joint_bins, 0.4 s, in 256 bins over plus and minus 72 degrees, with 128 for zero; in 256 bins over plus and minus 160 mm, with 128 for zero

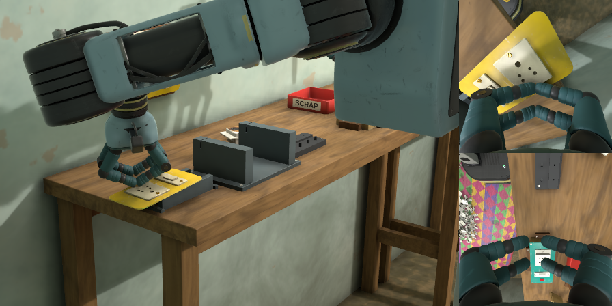R joints 104 91 -104 108 -90 89 -164, 394 -432 144, 0 0 -100, 100 0 0, 14, tips 19 -15 109, 19 15 109, -19 15 109, -19 -15 110. L joints 69 40 -85 99 -108 76 111, 484 136 27, 9 -13 -99, 61 79 -5, 0, tips 19 6 109, 19 -6 109, -19 -5 108, -19 5 108. Torso joints 672. Base. Camera -313 898 434, 59 -75 -31, -79 -62 0

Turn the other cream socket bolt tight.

128 128 128 128 128 128 128 31 128 128 128 128 128 128 128 128 128 128 128 128 130 128 126 127 139 129 36 0 128 128 128 128 128 128 128 128 128 128 128 128 128 128 128 128
